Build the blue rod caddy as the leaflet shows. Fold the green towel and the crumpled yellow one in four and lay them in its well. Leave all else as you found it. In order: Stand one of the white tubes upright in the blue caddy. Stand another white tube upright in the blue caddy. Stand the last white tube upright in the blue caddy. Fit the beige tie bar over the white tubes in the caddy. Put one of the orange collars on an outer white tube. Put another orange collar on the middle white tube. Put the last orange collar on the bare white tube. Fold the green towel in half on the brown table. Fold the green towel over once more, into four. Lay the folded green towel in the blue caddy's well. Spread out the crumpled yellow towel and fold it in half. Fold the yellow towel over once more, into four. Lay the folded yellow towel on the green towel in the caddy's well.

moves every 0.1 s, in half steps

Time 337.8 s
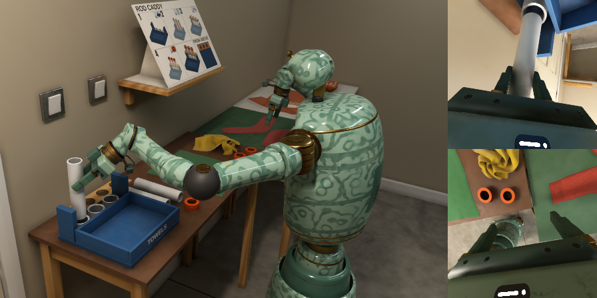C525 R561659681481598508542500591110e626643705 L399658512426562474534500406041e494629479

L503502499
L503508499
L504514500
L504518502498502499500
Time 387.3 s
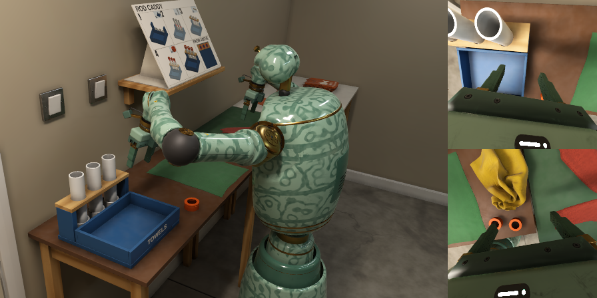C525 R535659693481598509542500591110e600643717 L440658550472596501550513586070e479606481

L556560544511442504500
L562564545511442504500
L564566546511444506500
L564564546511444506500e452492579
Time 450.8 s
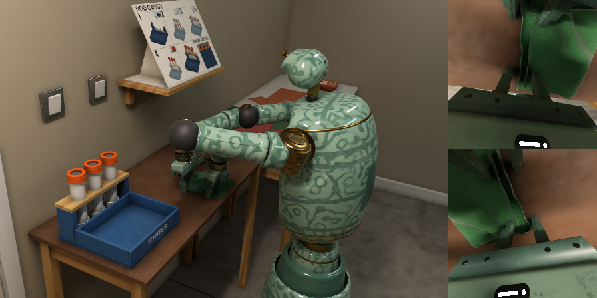C525 R476700589511599501457506410023e529637628 L501700580491599513542492590022e478613514

R504510509 L506510510
R503510511498500499490 L503510511503500499490
R505510512 L503510511
R503510511500500500494 L502510508500500500495
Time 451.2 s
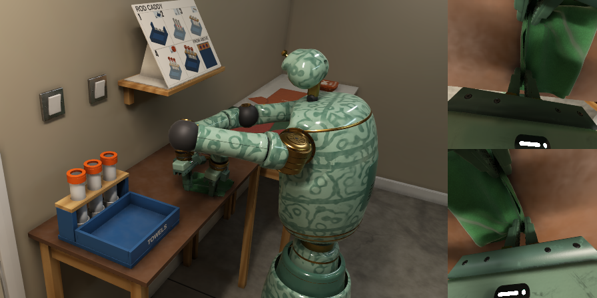C525 R477700590511599500458505410004e529637631 L501700582491599515542490590003e478613515

R505510512500500500494 L504508509498500499495
R504510514 L502510508
R504510514 L504510509
R504508514 L505508507
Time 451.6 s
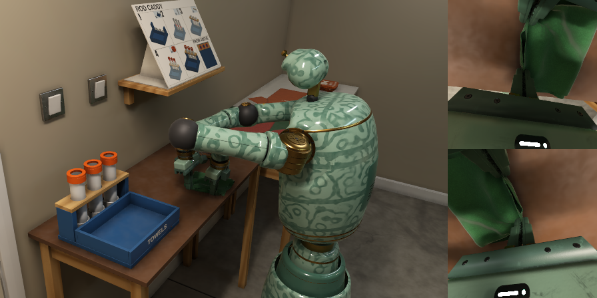C525 R478700592511599500458505410004e529638635 L502700584491599514542491590003e478613518

R501506510 L503506506
R502502508 L502502505
R501488510 L503488506
R503474511 L505474507
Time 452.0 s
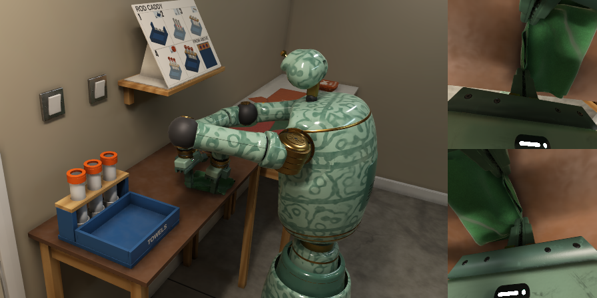C525 R478698594511599500457505410004e529637637 L502699585492599514542491590003e478612519

R507458513 L508460511
R509454512 L509454512
R505470507 L505470507
hold
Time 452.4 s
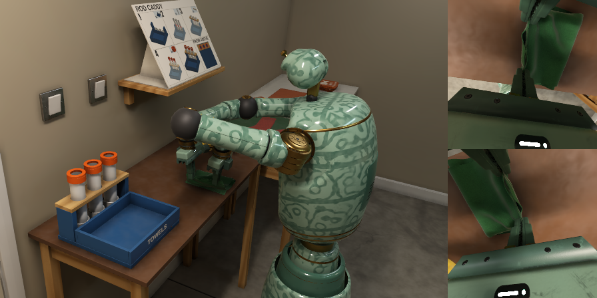C525 R479691596511599500457505410004e529632641 L504692587491599514542491590003e479606520

R500500500 L500500500
hold
hold
hold
R500494509500500504500 L504492505502500505500
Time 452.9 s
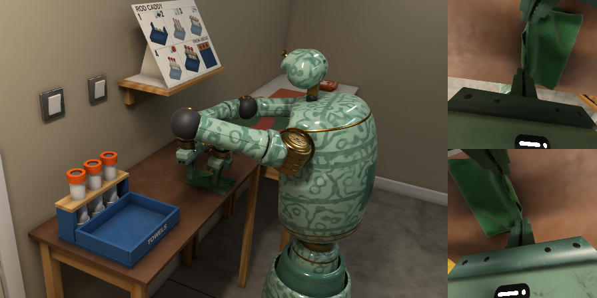C525 R479691596511599500457505410004e529632641 L504692587491599514542491590003e479606520

R503484520501500510500e506500535 L508482514503500511500
R505472537504500518500 L513470526503500520500
R504464550504500525500 L520460534504500525500
R507460558505498528500 L524454540505498528500
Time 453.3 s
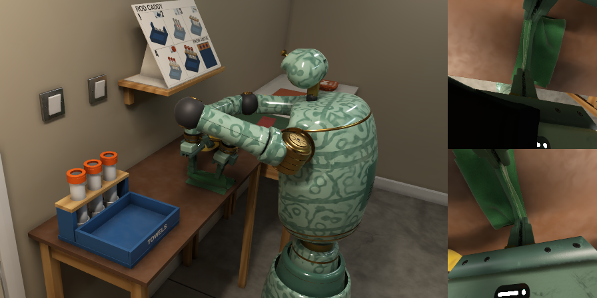C525 R480685603499600502457502410004e531631653 L506686592478596516543495590003e482599530

R509460562506498526500 L528454545504498525500
R513460564506500522500 L531458551505500521500
R518466567506502517500 L534466555504500514500
R520476568505500512500 L536474559503500506500
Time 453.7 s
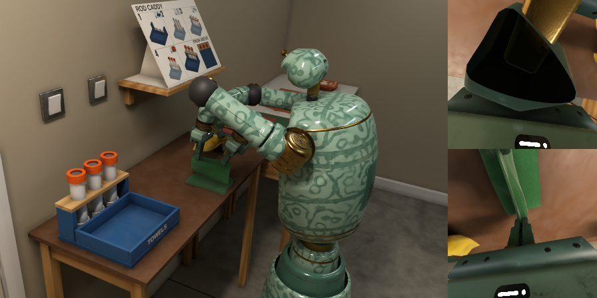C525 R484677616483598506458498409004e538626669 L510677603462590520543498590003e490589547

R521486569503500506500 L540484561501500503500
R522494567 L538494560
R522500564 L537500557499502497500
R516504550500500500500 L530504541
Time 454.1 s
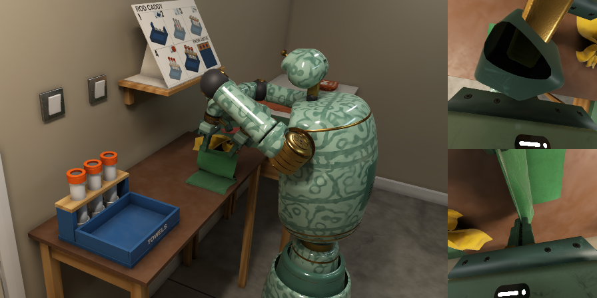C525 R490676629481598507458498409004e546625682 L517675617460589520543499590003e498587560

R508504532 L522504526
R500502516 L515500510500500496500
L511500501
hold
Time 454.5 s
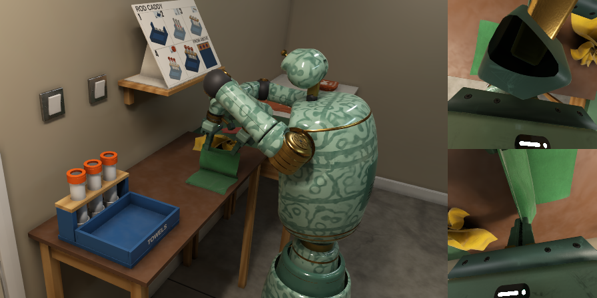C525 R492676633482598506458498409004e548625685 L519676621461590520543498590003e499588564

R494498503
hold
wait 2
L506498497
R490500497504500502500 L505498491
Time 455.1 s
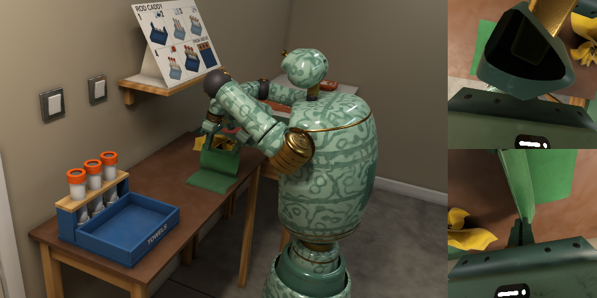C525 R492676634482598506458498409004e549625685 L519676621461590520543498590003e499588564

R485500490504502500500 L501500482
R479502475505502498500 L494504469501502494500
R474508460508502498500 L487506454502502492500e463510450
R471516450507502495500 L482516442501502489500e456518439
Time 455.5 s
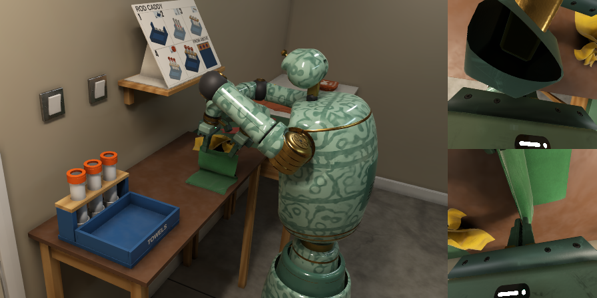C525 R489677628485598510457502410004e543624678 L516676615463590522543496590003e495589557

R470526447505502491500 L480528441501502487500e453528436
R472536448502502488500 L481536444497502485500e455538436
R476544448499502486500 L481544446494502481500
R480546450497502485500 L482548449494500481500
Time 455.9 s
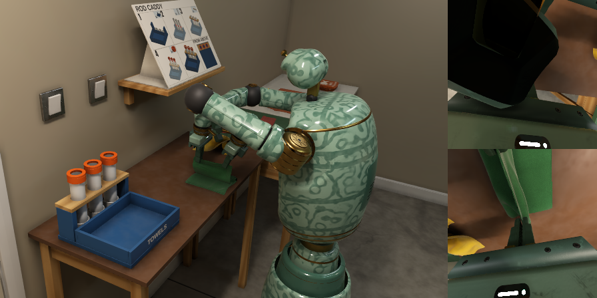C525 R484685617495599511456508410004e535628664 L511684604472594522544492589003e485597544

R485544453495500484500 L482550449493500480500
R493540455493500484500 L484548455491500479500
R498540458491500484500 L484546459491500479500
R500532466492500486500 L486538467493500484500
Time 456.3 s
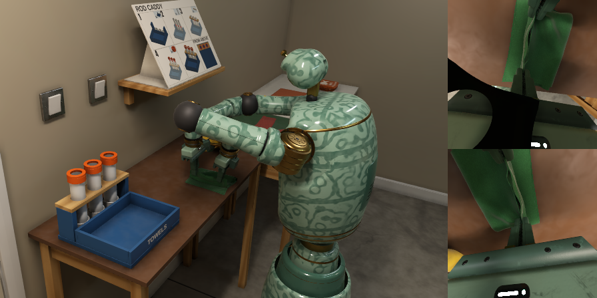C525 R482694607508599506457509410004e531633652 L507694594486598516543491590003e480607532

R500520475496500491500 L490526476494500490500
R501510485497500496522 L494514485497500494523
R500504491498500499500 L497504489
R496498491498500499512 L498498492498500499527
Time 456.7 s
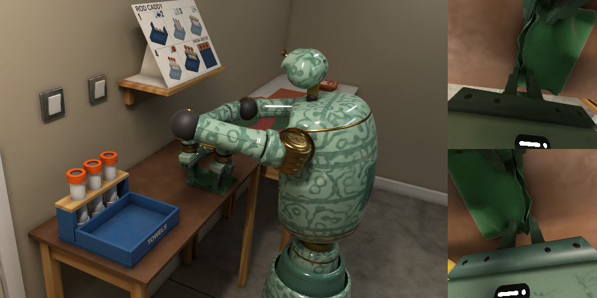C525 R482697603513599503458509410026e530635647 L505698591491599514543491590026e479610527

R495492488497500501500 L497492489497500501500
R495480488496500503508 L495480488496500503508
R497466489496500503500 L497462489496500503500
R505460503496500503506 L503456504496500503505
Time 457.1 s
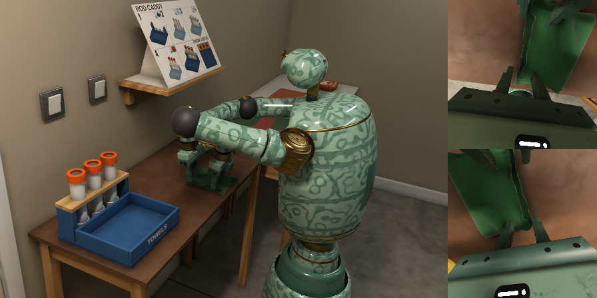C525 R480693601512599501458506410038e530633646 L504694588490599512543493590038e479606525

R516466525496500503500 L515464527496500503500
R526478548495500502500e519502570 L527476551494500503503
R534492562495500502500 L534490567494500503500
R539498567495500502500 L537496573495500502500
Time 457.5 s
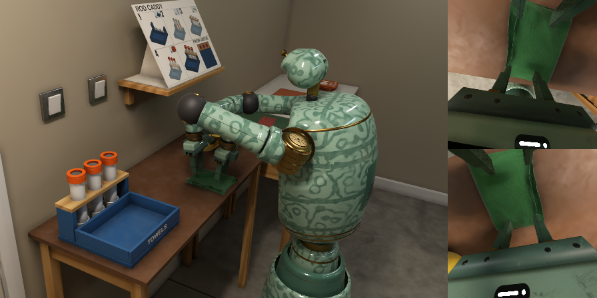C525 R485688610510599498457502410044e534633659 L509688598488599508543498590046e483600538

R539498567495500502500 L538498571495500502500
R533500557496500503503 L532498559
R524500540497500501500 L523500542499500502500
R512500520 L513500523
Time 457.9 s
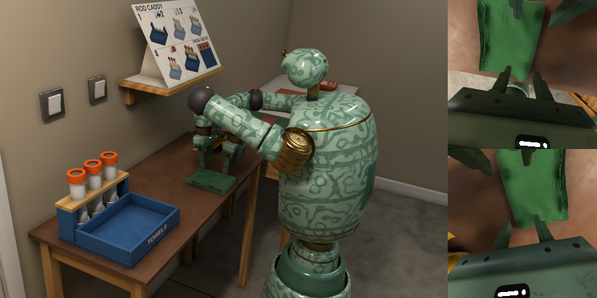C525 R492688622508599494458498409047e541634674 L516688611487599504543502590046e488599554

R505500507 L505498507500500500500
hold
R501498498
hold
hold
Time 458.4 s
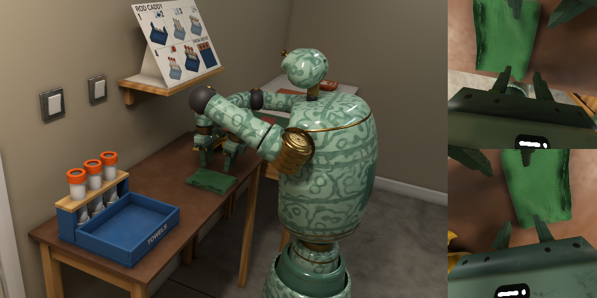C525 R493688623509599494458499409047e541634675 L516688612487599504543502590046e489599555

hold
R501508498 L503510499
R499520497 L504522497500498500500
R497536496500498500500 L505536496500496500500
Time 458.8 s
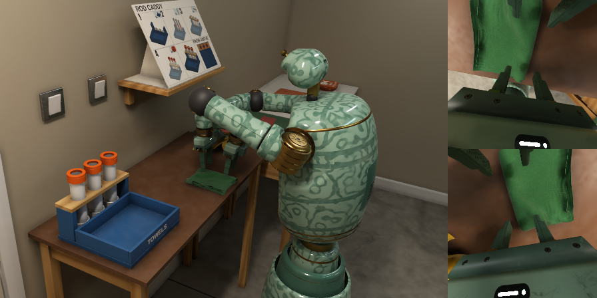C525 R492691623509599494458499409047e541635674 L516691612487599504542502591046e489601556

R496544495500496500500 L504544493
R497540496 L505542496500498500500
R498530499499498502500 L504534497
R500518500 L500522500
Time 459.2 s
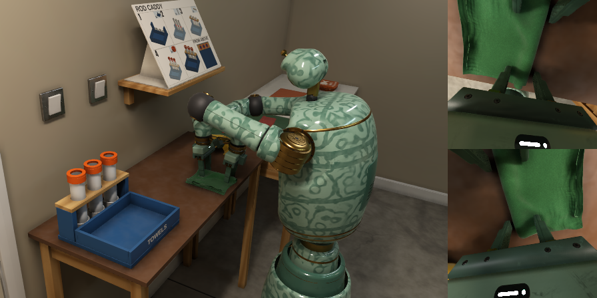C525 R492699622509599494460498408047e541640673 L517700611487599504540502591046e488606559

R500510500 L500514500
hold
hold
R499506497501500498488 L499508497502500501488
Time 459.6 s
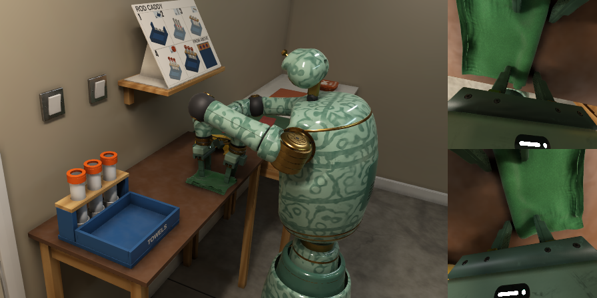C525 R492699622508599494460497408047e541641673 L517700611486599503540503591046e488607559

R498506495501500498476 L498508495503500499477
R499508493 L497508494
R498508495503500499490 L497508494501500498490
R498508495501500498490 L497508494500500500490
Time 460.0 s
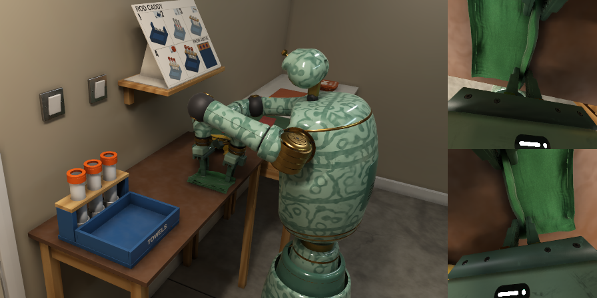C525 R491699621508599494460498408015e541640672 L517700610486599504540502591014e488607558

R497508494501500498492 L497508494500500500493
R497508494500500500493 L498508492501500498493
R497508494 L496508491
R497508494 L496508491
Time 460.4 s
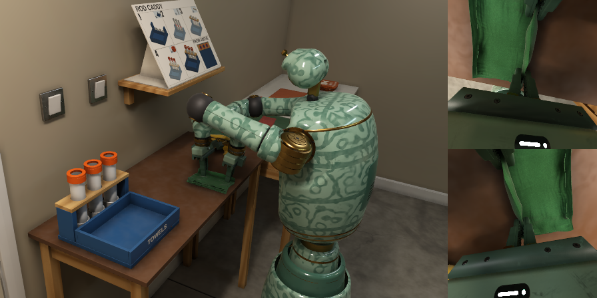C525 R491699619508599494460498408007e540640671 L516700609487599504540501592007e487607557

R497508494 L496508491
R497506496 L498506492
R497502496 L498504492
R497494494 L498494492
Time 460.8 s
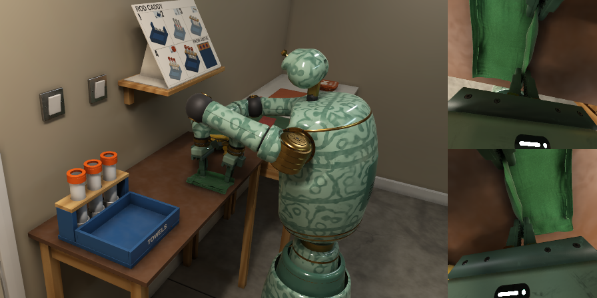C525 R490699619509599494460498408007e539640670 L516700608487599504540501592007e487606556

R496484491 L499484490
R497472489500500500495 L497472489
R497466489 L497468489e497482480
R499478493 L499478493e498492487
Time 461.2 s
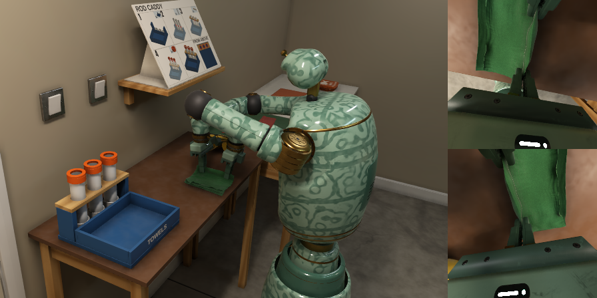C525 R489694617509599494460498408004e538637668 L515694605487599504540501592006e486603552

R499492497
hold
hold
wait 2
R497492496501508503500 L493490487501506503500
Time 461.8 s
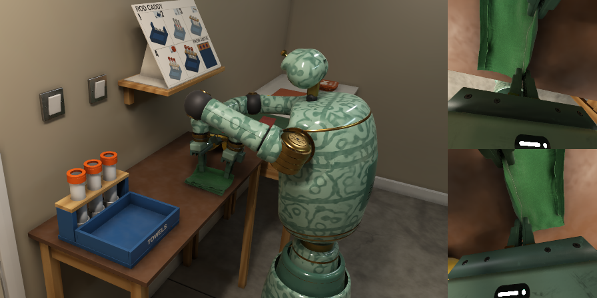C525 R489693616509599494460498408004e538637668 L515694605487599504540501592006e486603552

R492482489503516504500 L485480473502516505500
R486468481504528509500 L475464454503528511500
R479456475505538512500 L466452438504540514500
R484450475505548512500 L461446433502548513500
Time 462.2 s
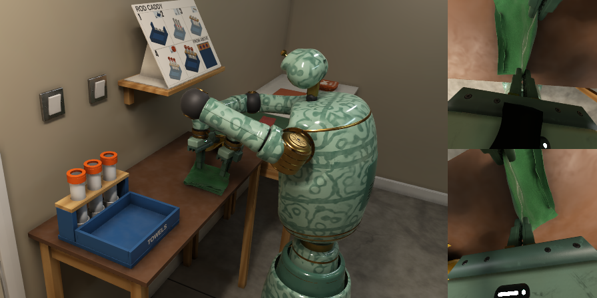C525 R486687613501600495443497418004e537634666 L509687596481598510558503582006e484598538

R490450476503554511500e494492490 L459446437500554512500
R501452482500558509500 L458450443498558508500
R509452484499562506500 L456452446496560507500
R511452483499562506500 L456452451495562509500
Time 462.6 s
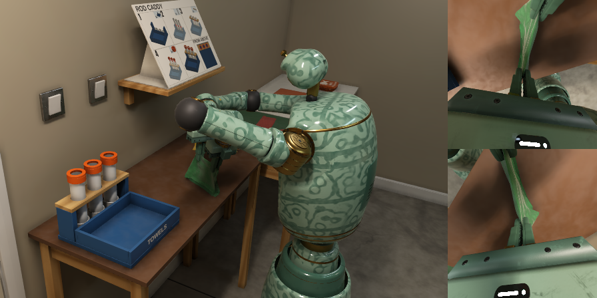C525 R486676609493600497414492450004e536632665 L500676584481596519586507550006e483597511

R513452477498562508500 L456452451495562509500
R508452465497560510500 L452452446494560511500
R502452451499558511500e485472465 L447452439494558515500
R494450435499556513500e481454448 L440450431495556518500
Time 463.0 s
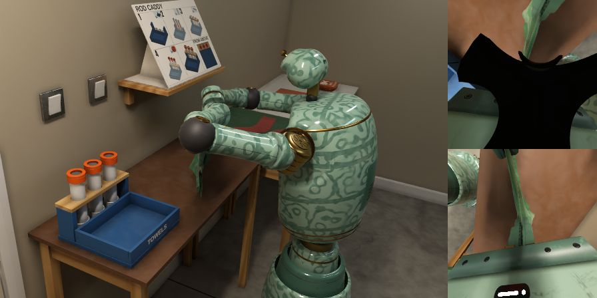C525 R487666601484599499402484493004e534628661 L489665572483596524599515507006e490602487

R491448424498554517500e480440437 L437448427495554518500
R491450422498552517500e484440430 L438450430494552519500
R491454429499548515500e489446428 L443454437495548518500
R495464447498536512500e495456443 L457466454495536513500
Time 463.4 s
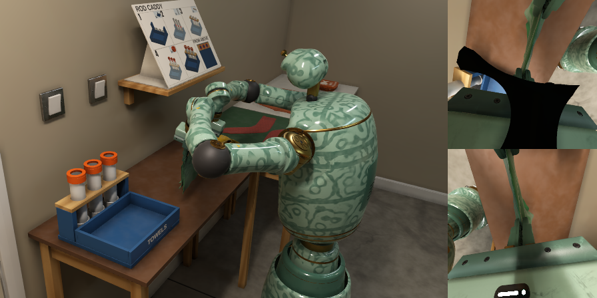C525 R485655584473596505409473530004e530616646 L476655558482594529591527470006e500610471

R498476467500524509500 L472476468497522510500
R498490487500512504500 L485488485497510505500
R501498498 L494496494498504504500
hold
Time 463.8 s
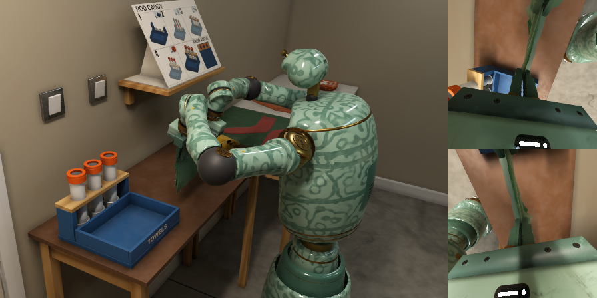C525 R484652579469595507414469540004e530612640 L473652554481593531586531459006e502611468

hold
hold
B501504500
B502512500
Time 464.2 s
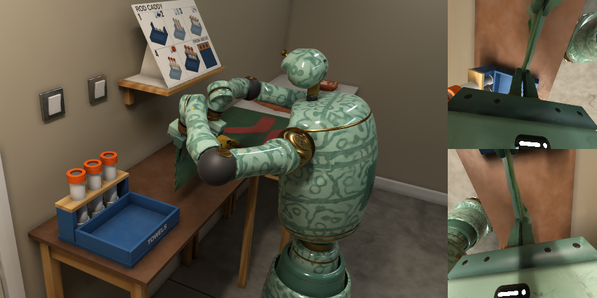C525 R484651579469595507414469540004e530612640 L472651553481593531586531459006e502611467

B503522500
B505532500
B507540500
B508547500
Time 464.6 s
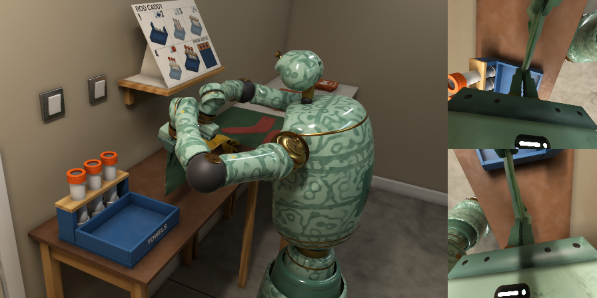C525 R477651568469595507414469540004e522612629 L465651542481593531586531459006e495611456

B508552500
L497500496 B509555499
B509555499
B509555500
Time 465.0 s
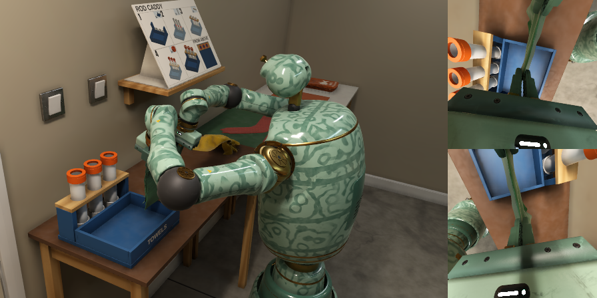C525 R463652548469595507414469541004e509612610 L451651523481593531586531459006e481611437

B508552500
B507547500
B507541500
B506532500
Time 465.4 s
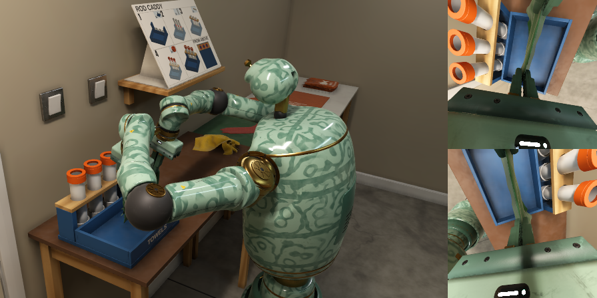C525 R451652531469595507414469540004e497612592 L439652505481593531586531459006e469611420

B504523500
B502514500
hold
hold
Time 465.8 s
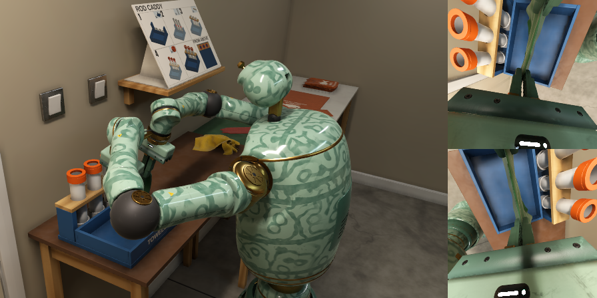C525 R447652525469595507414469541004e493612587 L435652499481593531586531459006e465611414

hold
hold
hold
R500498500500500500500 L500498500500500500500
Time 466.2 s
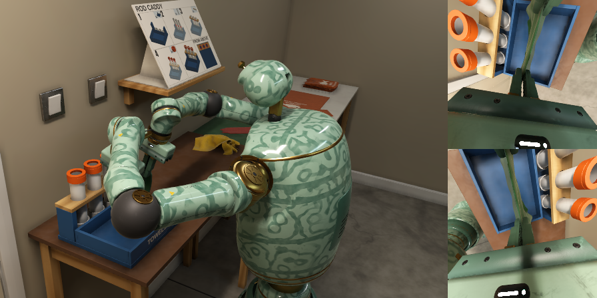C525 R447652525469595507414469541004e493612587 L435652500481593531586531459006e465611414

R502498501 L502498501
hold
hold
hold
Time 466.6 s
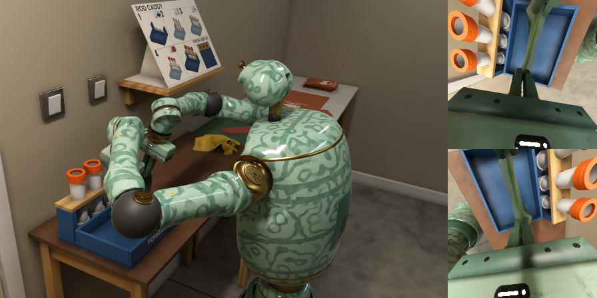C525 R447651525469595507414469541004e493612587 L436651500482593531586531459006e465612414

hold
hold
hold
hold
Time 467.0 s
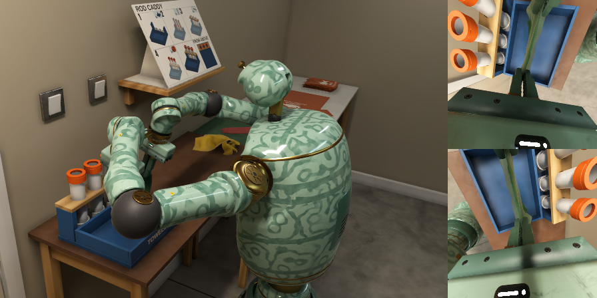C525 R447651525469595507414469541004e493612587 L436651500482593531586531459006e465612414

hold
hold
hold
hold
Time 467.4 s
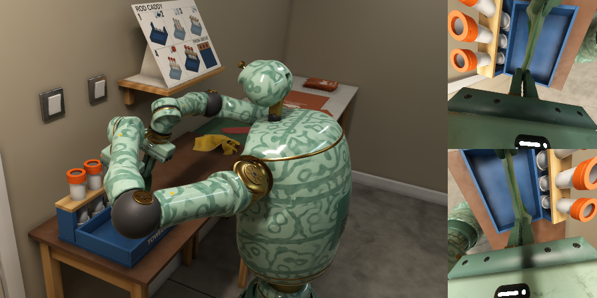C525 R447651525469595507414469541004e493612587 L436651500482593531586531459006e465612414

hold
hold
hold
hold
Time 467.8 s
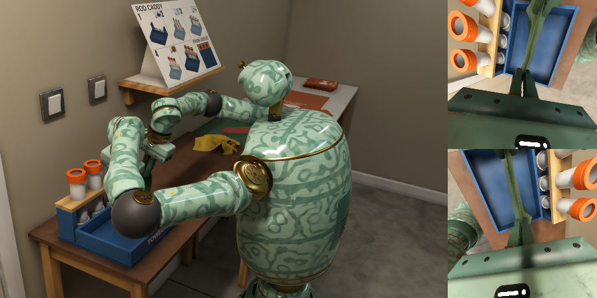C525 R447651525469595507414469541004e493612587 L436651500482593531586531459006e465612414

hold
hold
hold
hold
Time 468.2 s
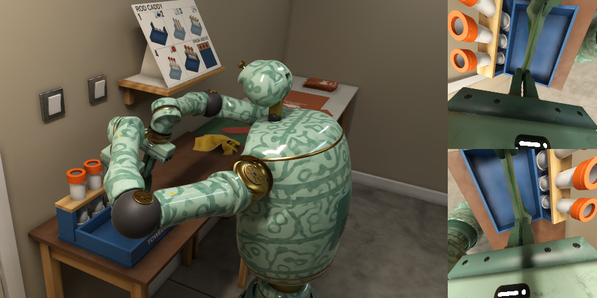C525 R447651525469595507414469541004e493612587 L436651500482593531586531459006e465612414

R496508507502500501500 L493508505
R487518511504500502500 L485518510500498504500
R475532521504500502500 L475532516501498507500
R467544527504500505500 L465542522502498508500
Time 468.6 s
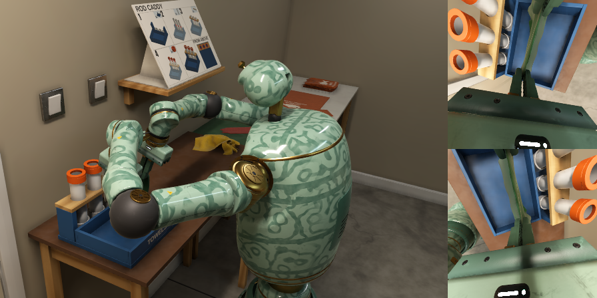C525 R444655527467594508415467541004e493615587 L433655502479593532585533460006e464612415

R464552528503500506500 L461552524502498508500
R468556526504500505500 L463554521501498507500
R476556519 L474556513
R489556512 L487556507
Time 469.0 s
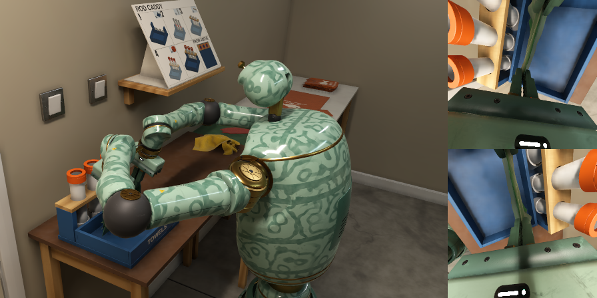C525 R437666532464593510416463540004e492622589 L425667506476591532584536460006e460615419

R511554501501500498500 L506552497498500499500
R529550493498500495500 L525550488497500496500
R540548485495500488500 L537548482494498490500
R546550482494500481500 L544548478491498484500
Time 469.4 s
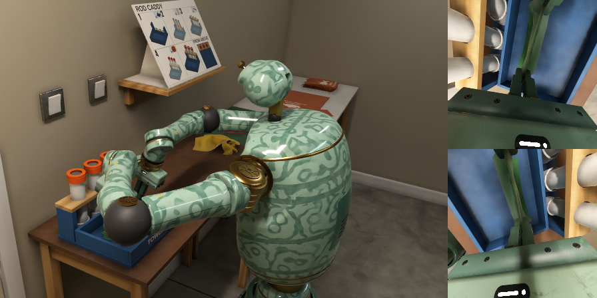C525 R442677530467594508415467541004e492629590 L430678504480593531586532460006e460619417

R548552483491498475500 L544550478489500478500
R546552482487498470500 L543554480487500474500e491500513
R543550485485500469500 L539550483484500471500
R539546487487500470500 L535544483484500471500
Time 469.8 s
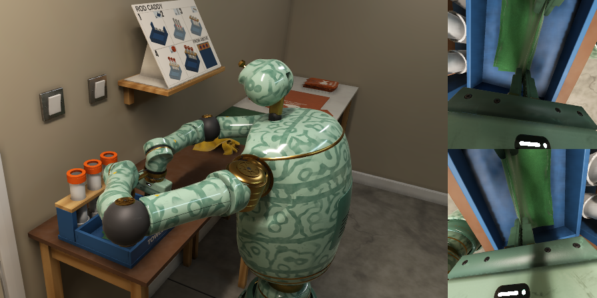C525 R451688526486599499410488543004e494637589 L439688500498597523590512458006e459620419

R528536490491500475500 L526536487486500476500
R519522494494498483520 L516524491491500484518
R513510498496498491500 L509510496495500493500
R507502499 L507500499
